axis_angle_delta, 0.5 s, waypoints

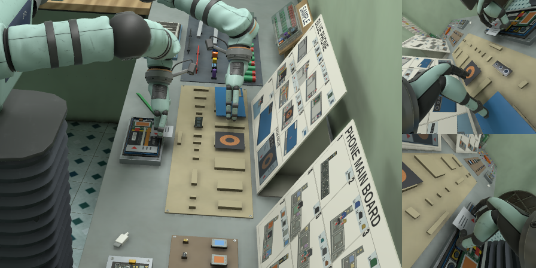R 429 5 34, 1 0 -100, 0 -100 0, 28, tips 13 13 91, 13 68 92, 5 38 53. L 591 117 52, 0 -1 -100, 0 100 -1, 81, tips 13 9 103, 18 -87 105, 4 -89 105. Base. Camera 530 -1356 853, -1 86 -52, 100 4 5

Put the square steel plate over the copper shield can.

right position: -5.0 5.2 -0.2; rotation: 0.52 0.83 -0.20 0.3; gripper: 1.3; thumb: 0.0 0.5 -0.1; index: 0.1 -0.6 -0.1; middle: 0.0 0.0 0.0
left position: 0.1 0.0 0.0; thumb: 0.0 0.0 0.1; index: 0.0 -0.2 0.0; middle: 0.0 0.0 0.0
base: 0.0 0.0 0.0
